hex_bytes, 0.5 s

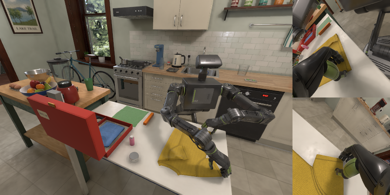R 379 644 447, 2 100 -1, 95 -2 -32, 33, tips 15 23 125, 21 71 125, 4 71 125, -12 72 122, -28 73 109. L 462 647 742, -4 100 1, 87 4 -49, 31, tips 15 -24 125, 21 -69 126, 4 -70 125, -13 -70 121, -28 -72 109. Base. Camera 1469, 0 45 89, 100 -1 0

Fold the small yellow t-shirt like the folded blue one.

7FA7F885E800800800A9380080080080080080080080080080080080080080080080E7F586082A7FE801ADB800800800800800800800800800800800800800800800800800800
